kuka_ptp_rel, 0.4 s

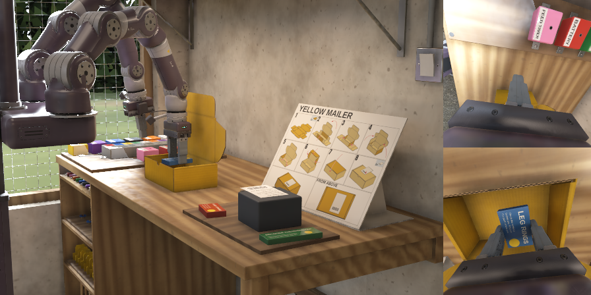R joints -29 46 24 77 -1 33 26, 459 29 925, 0 -1 -100, -7 100 -1, 54. L joints 7 38 -1 126 0 7 -97, 423 237 981, 15 2 -99, 99 0 15, 0. Torso joints 802. Base. Camera -375 -1799 1316, 47 86 -17, 88 -48 0

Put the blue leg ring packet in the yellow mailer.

R: PTP_REL {A1 -1.16, A2 7.80, A3 -0.57, A4 -6.19, A5 0.21, A6 -1.27, A7 3.70}
R: GRIP(52.9)
L: PTP_REL {A1 0.04, A2 -0.01, A3 0.01, A4 0.03, A5 0.15, A6 -0.03, A7 -0.19}
